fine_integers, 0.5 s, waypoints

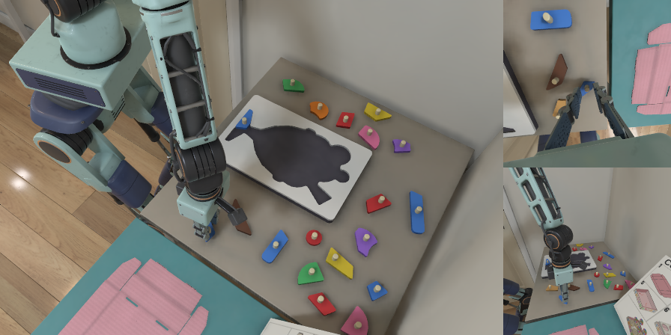R 360 -241 797, -6 0 -100, -12 -99 0, 30. Base. Camera 563 -558 1634, -16 49 -86, 95 31 0
36019,-24148,79698,-31339,1834,870,2950,0,0,0

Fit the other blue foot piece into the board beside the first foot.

35878,-24133,77742,-31380,1825,725,2353,-11,10,0
